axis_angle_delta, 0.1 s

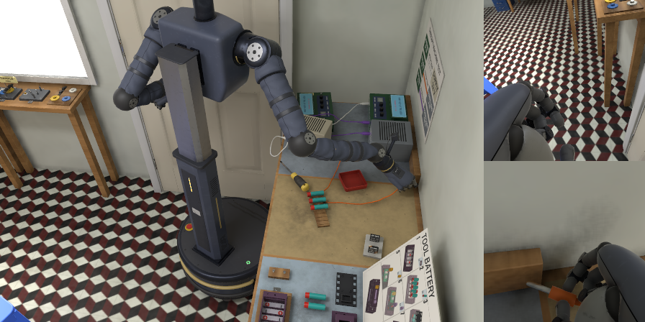R 265 -733 27, 43 0 -90, -11 -99 -5, 3, tips 18 34 106, 18 59 108, 7 45 65, -10 41 58, -21 41 53. L 93 392 84, 28 31 -91, 74 -67 0, 11, tips 17 -28 106, 18 -66 108, 7 -43 74, -10 -40 66, -21 -39 60. Base. Camera -1009 -1029 1311, 55 48 -68, 60 -79 -7

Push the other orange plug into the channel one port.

right position: -0.2 0.4 0.6; rotation: 0.08 -0.95 -0.32 0.8; gripper: 0.0; thumb: 0.0 0.4 -0.2; index: 0.1 -0.5 -0.3; middle: 0.0 0.0 0.0; ring: 0.0 0.0 0.0; little: 0.0 0.0 0.0
left position: 0.0 0.0 0.0; gripper: 1.2; thumb: 0.0 0.0 0.0; index: 0.0 0.0 0.0; middle: 0.0 0.0 0.0; ring: 0.0 0.0 0.0; little: 0.0 0.0 0.0
base: 0.0 0.0 0.0
